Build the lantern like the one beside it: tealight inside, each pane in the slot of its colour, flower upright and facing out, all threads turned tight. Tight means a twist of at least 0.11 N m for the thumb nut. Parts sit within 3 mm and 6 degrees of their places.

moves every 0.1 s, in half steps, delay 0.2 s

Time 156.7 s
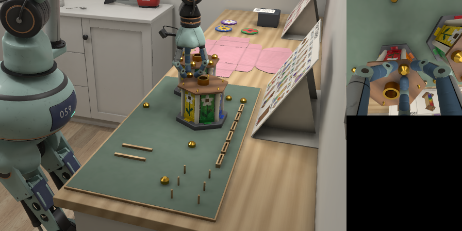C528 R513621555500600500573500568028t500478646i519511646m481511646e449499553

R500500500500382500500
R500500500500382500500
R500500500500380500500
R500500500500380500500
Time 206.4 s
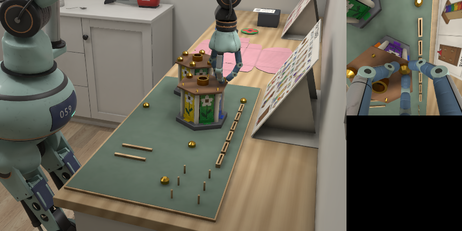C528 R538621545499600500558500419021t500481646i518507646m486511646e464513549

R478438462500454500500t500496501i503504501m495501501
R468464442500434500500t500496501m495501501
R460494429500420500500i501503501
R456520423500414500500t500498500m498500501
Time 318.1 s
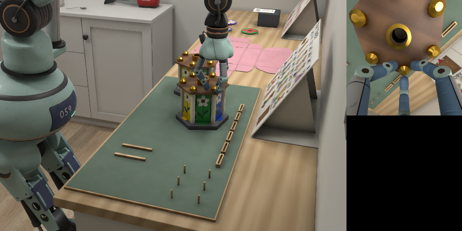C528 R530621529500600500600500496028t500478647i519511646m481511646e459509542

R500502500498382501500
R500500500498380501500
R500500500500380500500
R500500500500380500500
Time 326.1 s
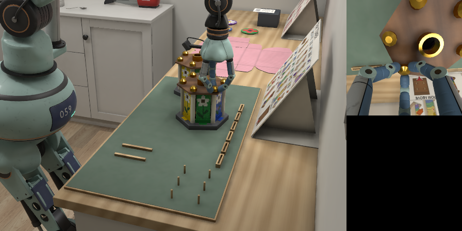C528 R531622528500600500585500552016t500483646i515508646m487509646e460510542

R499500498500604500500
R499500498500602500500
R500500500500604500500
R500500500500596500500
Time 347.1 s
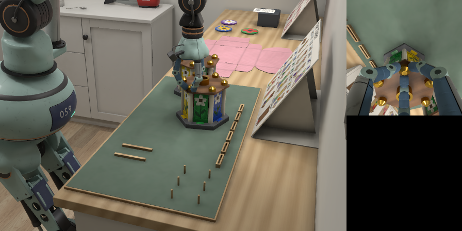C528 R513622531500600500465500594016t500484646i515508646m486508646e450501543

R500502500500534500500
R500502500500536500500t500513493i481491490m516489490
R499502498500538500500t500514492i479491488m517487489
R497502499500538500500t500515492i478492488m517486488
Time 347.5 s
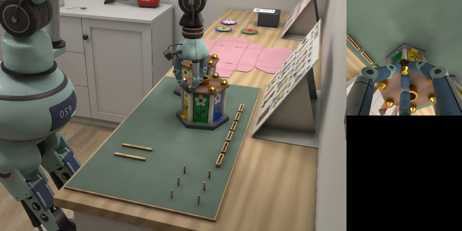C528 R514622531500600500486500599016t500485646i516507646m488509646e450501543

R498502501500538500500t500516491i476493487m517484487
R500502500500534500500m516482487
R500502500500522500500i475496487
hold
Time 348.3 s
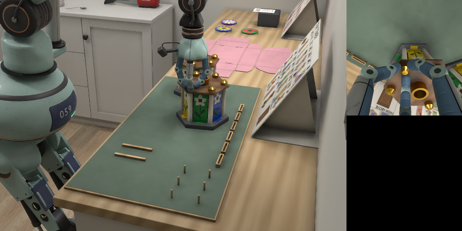C528 R514622531500600500519500598015t500485646i517505646m489510646e450501543

R500502500500520500500t501516491i473499487m515481487
R500502500499524498500
R502502499499524498500t501516492i472500487m514481488
R502502499500516500500
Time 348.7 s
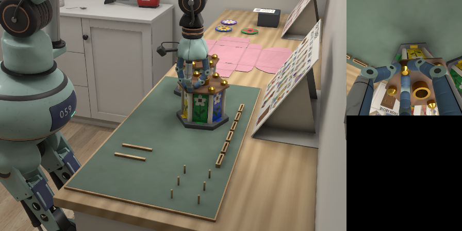C528 R513622531500600501528500596015t500485646i517505646m489509646e450501543

Rt501516492i471501487
hold
hold
hold
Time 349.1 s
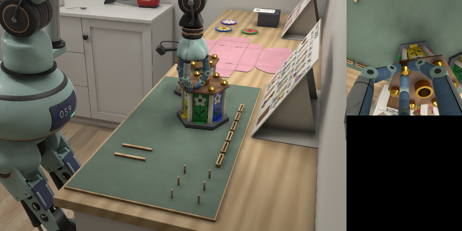C528 R513622531500600501536500593015t500486646i516506646m487507646e450501543

hold
hold
R502502499497518499500t501515492i471501487
R500502500497530499500t501515492
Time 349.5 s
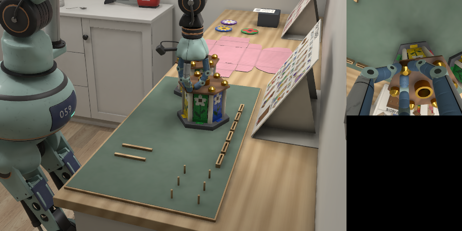C528 R513622531500600501536500593015t500486646i516506646m487507646e450501543

R500502500500522500500t501515492
R502502499t501515491
Rt501515491
Rt501515491
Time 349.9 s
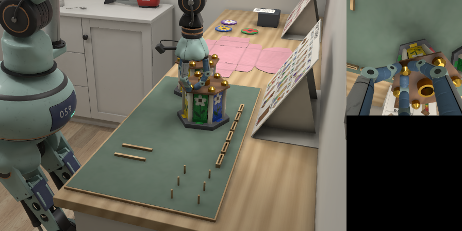C528 R513622531500600500548500587015t500486646i516507646m487507646e450501543

Rt501515492i471500486m516483488
Rt501515492
Rt501515492
R502502499499504498500t501515492m516484488
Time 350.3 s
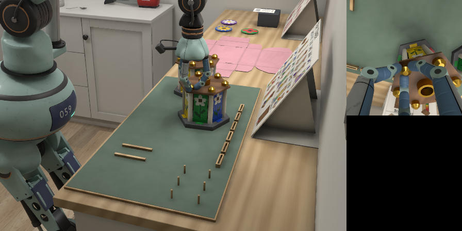C528 R513622531500600500549500587015t500486645i516507646m487507646e450501543

R500502500499516498500t501515492
R500502500498528501500t502515492
R502502499498524501500t502515492
R502502499t502514492
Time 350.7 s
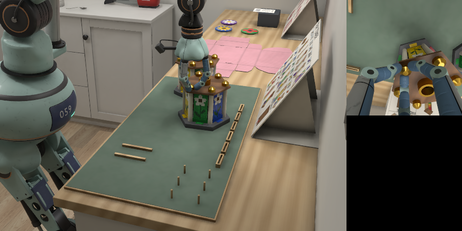C528 R513622531500600500555500584015t500487645i516507646m487508646e450501543

Rt502515492
Rt502515492m516482487
Rt501512494i476498489m515488491
R502500499t500505498i491499497m505494497
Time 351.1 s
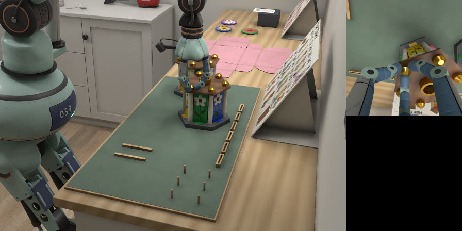C528 R513622531500600500560500580015t500487645i516507646m487509646e450501543

R500496500t500499500i501500500m499500500
R500496500t500497500i502501500m497501500
R500496500t500496500i503503500m496502500
R500482500
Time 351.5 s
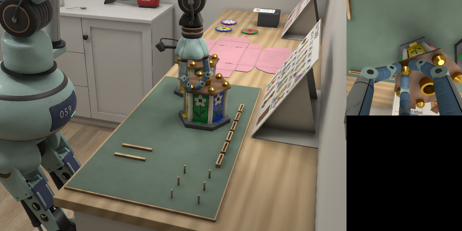C528 R513622531500600500561500579019t500485646i518507647m486510647e450501543

R500464500500496500500t500498500
R499448503500472500500t500498500i499501500m498500500
R499442506500446500500t500497500
R497444514500430500500i499501500
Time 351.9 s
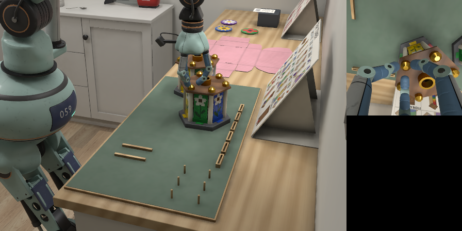C528 R513616531500600500558500581025t500481646i520510647m483511647e448499544

R495452522501424502500
R492466536501422502500
R490484544500422500500t500499501
R488502545500422500500
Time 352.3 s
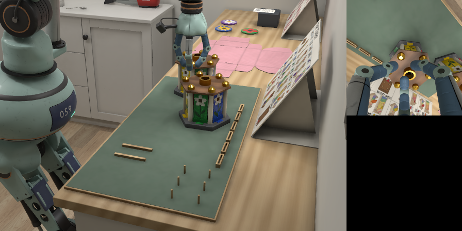C528 R513605535500600500509500600027t500479646i519510647m482511647e441495546

R488520545500422500500
R492538536500424500500
R495548522500428500500
R498546511500448500500
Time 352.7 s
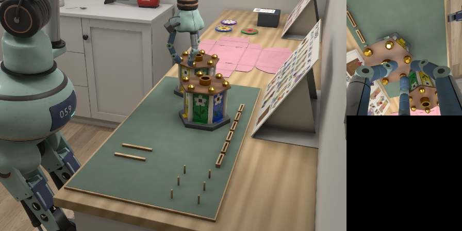C528 R510607545500600500452500588028t500478647i519511647m481511647e439493549

R499538503500472500500
R498522501
R500508500500498500500
hold
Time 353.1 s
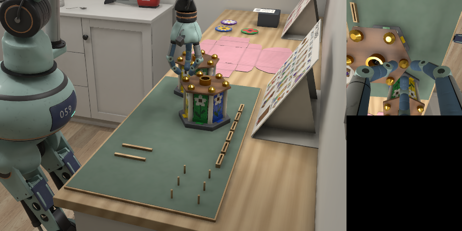C528 R510616547500600500427500568028t500478647i519511647m481511647e444496550

hold
R500512500
R501524502
R503528501
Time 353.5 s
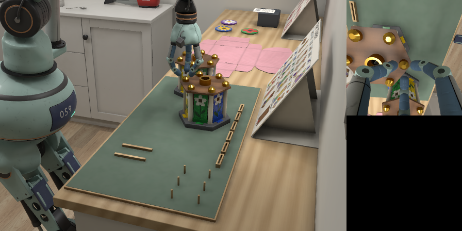C528 R510616547500600500426500568028t500478647i519511647m481511647e444496550

R503522501
R500514500
hold
hold
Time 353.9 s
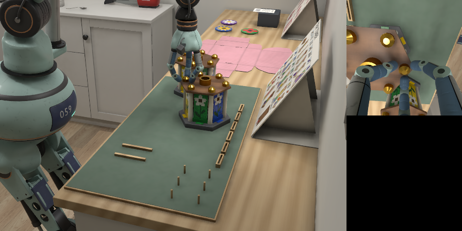C528 R510622547499600500426500568028t500478647i519511647m482511647e447498550

Rt500506500i495498500m504497500
hold
Rt500506500i495498500m504497500
Rt500506500i499499500m504497500
Rt500504498i495497498m504498498
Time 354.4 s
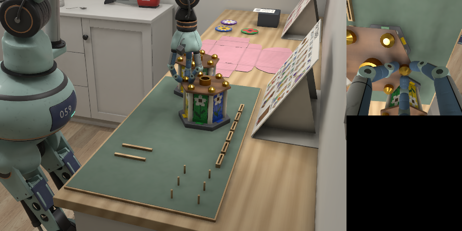C528 R510622547500600499426500568021t500482647i516510647m484509647e448498550

Rt500510495i487492493m512493493
Rt500515491i479488487m520489487
Rt500517490i477487485m521488486
Rm521489487
Ri479488487
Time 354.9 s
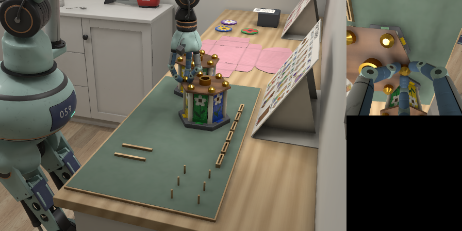C528 R510622547500600499426500568017t500484647i516509647m486508646e448498550

Rt500516492
hold
hold
R500502500500516500500
R500502500500530500500
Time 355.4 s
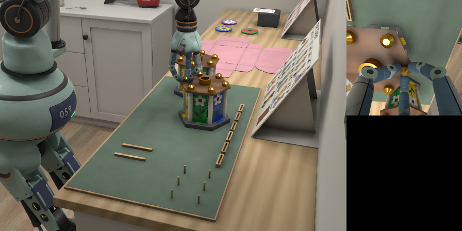C528 R510622547500600500426500568015t500485646i514508646m486508646e448499550

R500502500500536500500
R500502500500536500500i478490487m519487487
R499502498500538500500
R499502498500538500500i477493488m517485488
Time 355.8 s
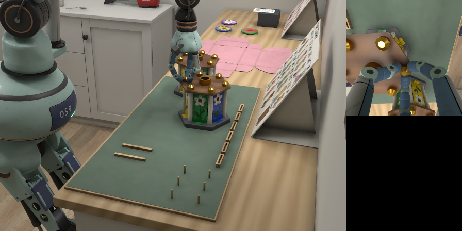C528 R510622547500600500439500580015t500485646i515506646m488510646e448499550

R499502498500538500500
R497502499500536500500i476495487m515482488
R497502499502522499500
hold
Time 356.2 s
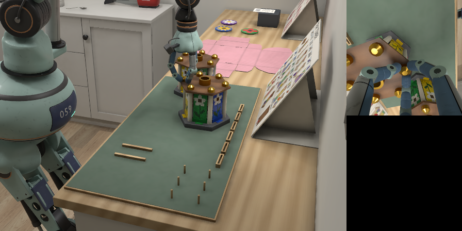C528 R510622547500600499463500593015t500485646i516505646m489511645e448499550

Ri474496487m515481488
R500502500500502500500
Ri474497487m514480488
hold
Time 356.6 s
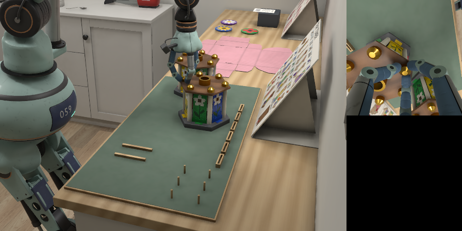C528 R510622547500600500472500596015t500485646i516505646m489511646e448498549

hold
R499502498500516500500i474498487m515481487
R499502498500530500500
R500502500500524500500
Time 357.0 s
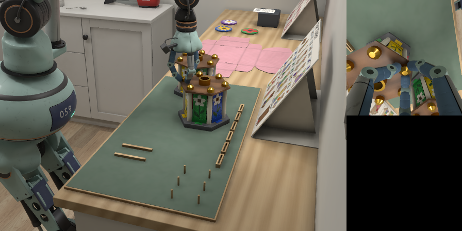C528 R510622547500600500472500596015t500485646i516506646m488509646e448498549

Rt501515492m518486487
hold
hold
R500498500t500508496i488496494m510493494
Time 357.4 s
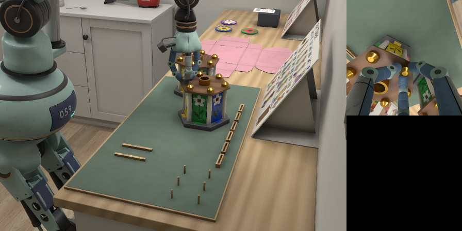C528 R510622547500600500486500599015t500486646i514508646m485506646e448498549

R500496500t500500501i499500500m501500500
R500494500t500498500i502501500m498501500
R500492500t500496500i503502500m497501500
R502480499t500497499m497501499
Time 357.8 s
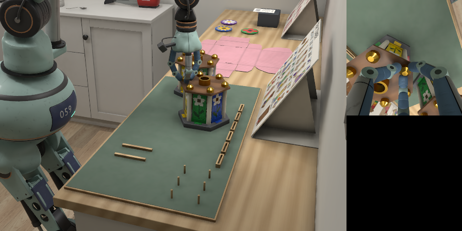C528 R510622547500600500486500599017t500485646i515508646m485507646e447498549

R504466495500494500500
R518462479500474500500t500498500m499502500
R534464460500450500500t500497500
R548474446500432500500m500502501
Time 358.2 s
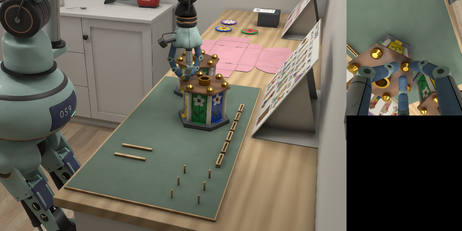C528 R510618547500600500485500599024t500481646i518510646m481508646e445497549

R552486441500424500500i501501500
R554500440500420500500
R551510442498426501500m500501500
R535520459497450499500t500500501
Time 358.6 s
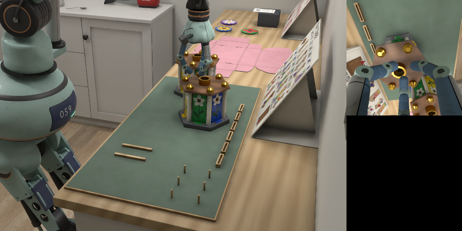C528 R519612536500600500443500582027t500478646i518510646m481510646e448499546

R518526479499476498500
R505518492499490498500
hold
hold
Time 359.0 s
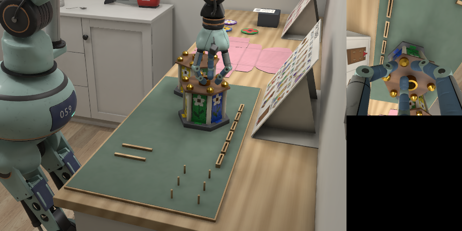C528 R527615527499600500416499554028t500478647i519511646m481511647e455506542

R499512503
R499524503
R500528500
R500524500
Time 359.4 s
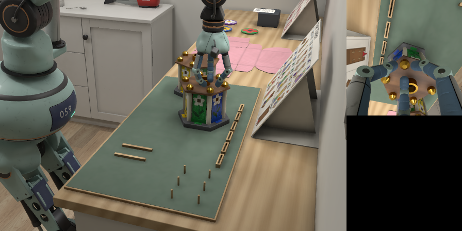C528 R527617527500600499415500553028t500478647i519511646m481511647e456506542

R500514500
hold
Rt500506499i496498500m504498500
hold
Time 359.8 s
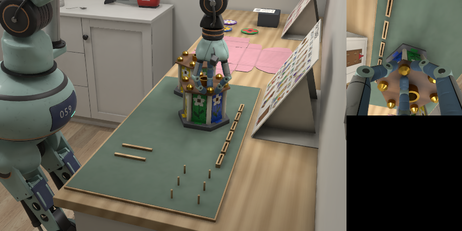C528 R527622527500600500415500553028t500478647i519511646m481511646e458508541

Rt500505500i496498500m504498500
Rt500499500i496498500m504497500
Ri501500500m504497500
Rt500504499i497498499m503498499
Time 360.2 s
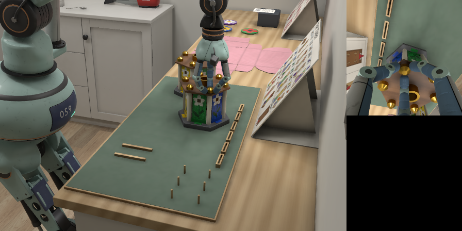C528 R527622527500600500415500553020t500483647i516510647m485509646e458508541

R500502500t500511496i488493494m511494494
Rt500517492i480489488m518490488
Rt500518491i479487487m520488487
Rt500517491
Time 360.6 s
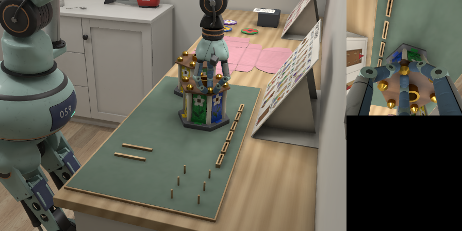C528 R527622527500600500415500553017t500484647i515509646m487508646e458508541

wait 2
R500500500501516502500
R500502500501530502500
R502502499500536500500
R502502499500538500500i479490488m517488488
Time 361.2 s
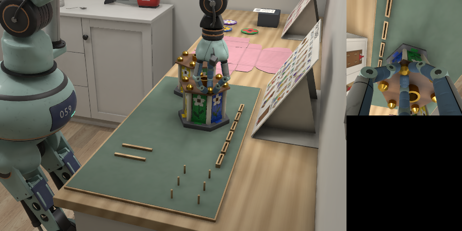C528 R527622527500600500418500557015t500484646i515508646m488508646e458508541

R500502500500538500500
R499502498502536499500i478492488m515485488
R499502498502536499500i477494487
R499502498500534500500
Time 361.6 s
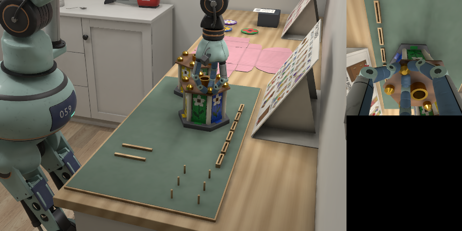C528 R527622527499600500436500577015t500484646i516506646m490510645e458509541

R500502500499522498500i476495488m514484489
R500500500499510498500i475496488m513483489
hold
R500502500500500500500i474497488
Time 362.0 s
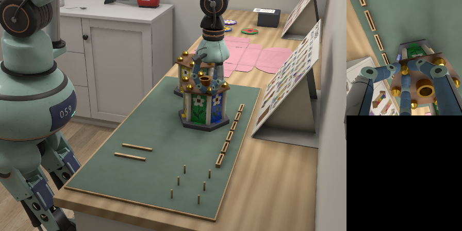C528 R527622527500600500455500589015t500485646i517505645m490510645e458508541

hold
hold
Ri474498487
Rt500513494i481495491m511490492
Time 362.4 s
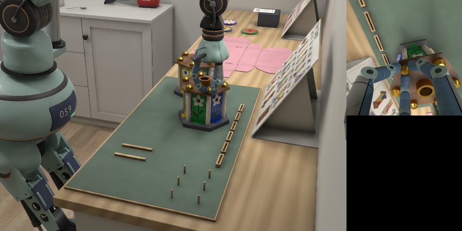C528 R527622527500600500455500589015t500485646i517506646m489508645e458508541

R501498502t500504498i493499498m504496498
R501494502t500499500i501500500m499500500
Rt500497500i502501500m497501500
R500492500t500497500i502502500m496502500
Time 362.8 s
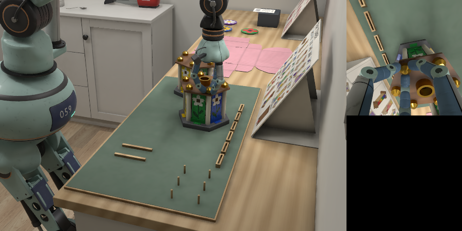C528 R527622527500600500455500589017t500484646i518506646m489509645e458508541

R500478500500502500500
R500460500500508500500
R503446505500532500500t500498500i498501500m497501501
R505438511500558500500t500498500i498502500m497500501
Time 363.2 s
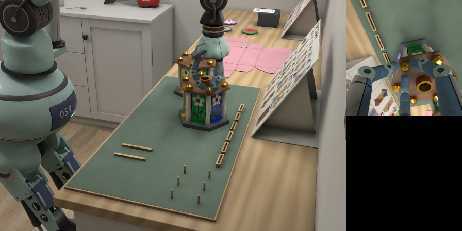C528 R527618527500600500457500590024t500481646i521508646m485510646e457507541

R507444522500572500500t500498500m497500501
R512452530500578500500i499502500
R516468540501580502500
R518480548501582502500i500501500m499500500
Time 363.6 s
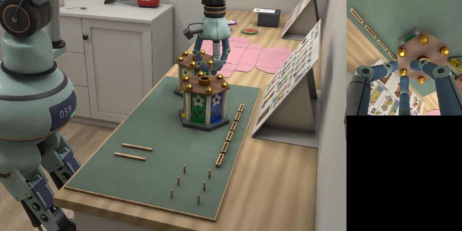C528 R528606530500600500499500600026t500479646i519510646m482511647e453503543

R519494552500582500500
R520504554500582500500
R518516550502580499500
R517526546502582499500
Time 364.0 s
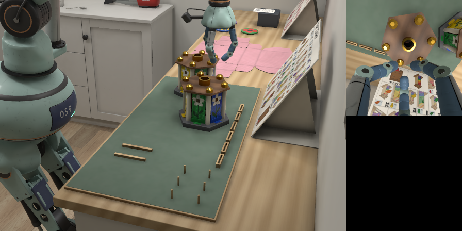C528 R532603541500600499556501583027t500478646i519511646m481511647e453503547

R514538536500580500500
R511550529500574500500
R506548517500550500500
R503540508502526499500
